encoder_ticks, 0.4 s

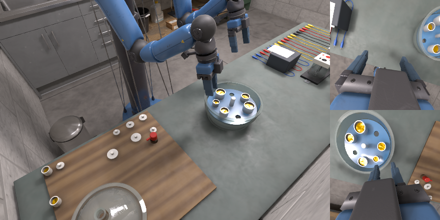R joints -10 24 103 1 -113 -6, 584 -124 180, 25 6 -97, 28 -96 1, 34. L joints -1 8 126 0 -111 1, 508 210 183, 39 0 -92, 0 -100 0, 94. Torso joints 747. Base. Camera 850 -601 663, -49 44 -75, 71 70 -5
1937,2320,3223,2061,768,1981,34,2035,2138,3480,2043,788,2057,94,747,0,0,2048

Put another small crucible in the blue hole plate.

2060,2267,3332,2063,751,1973,38,2035,2138,3479,2042,788,2057,94,747,0,0,2048
